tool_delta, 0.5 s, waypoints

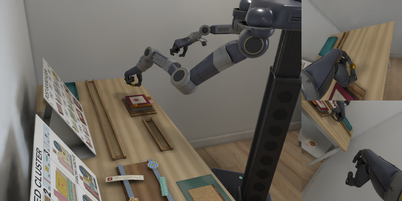R 183 498 1656, -28 93 24, -93 -20 -32, 20, tips 16 23 106, 17 72 107, 6 44 74, -10 40 66, -21 39 59. L -74 592 1367, -1 100 1, 91 1 -41, 8, tips 18 -31 106, 18 -62 108, 6 -45 63, -10 -43 56, -22 -42 50. Base. Camera 639, 2 44 90, 100 -4 0

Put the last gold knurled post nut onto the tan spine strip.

R500500500500500500499t500500500i500500500m500500500r500500500l500499500 L474534486499499465492t500498499i501506497m500500500r500500500l500500500 B500500500
